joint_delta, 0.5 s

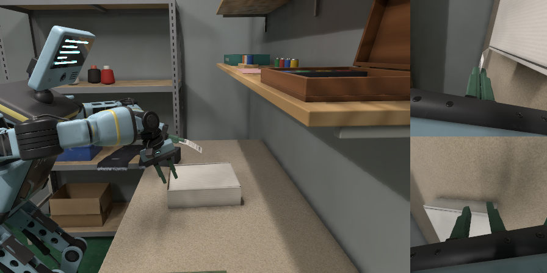R joints 138 39 -104 92 -89 71 -49, 623 -205 155, 33 7 -94, -92 -20 -33, 30. L joints 121 41 -101 118 7 -73 6, 642 152 177, 97 -5 -25, -25 1 -97, 0. Torso joints 355. Base. Camera 736 -1146 561, 1 96 -27, 100 -1 -1

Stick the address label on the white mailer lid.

R500500500500500499500500 L498322527369582427492502
